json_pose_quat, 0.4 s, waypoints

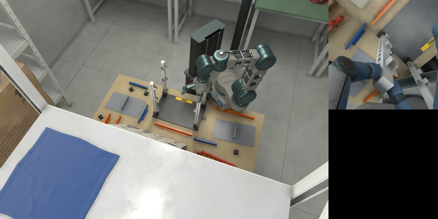R 102 -289 346, 0 -1 -100, -51 86 -1, 13, tips 0 -17 156, 97 0 156, 0 16 157, -109 0 151. Base. Camera 626 -888 1481, -44 30 -85, 62 78 -4
{"arm": {"position": [0.102, -0.289, 0.346], "rotation": [0.001, 0.264, -0.964, 0.003], "gripper": 0.013, "thumb": [0.000, -0.017, 0.156], "index": [0.097, 0.000, 0.156], "middle": [0.000, 0.016, 0.157], "ring": [-0.109, 0.000, 0.151]}, "base": [0.000, 0.000, 0.000]}

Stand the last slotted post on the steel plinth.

{"arm": {"position": [0.102, -0.289, 0.350], "rotation": [0.001, 0.264, -0.964, 0.002], "gripper": 0.026, "thumb": [0.000, -0.025, 0.157], "index": [0.104, 0.000, 0.152], "middle": [0.000, 0.024, 0.157], "ring": [-0.112, 0.000, 0.148]}}
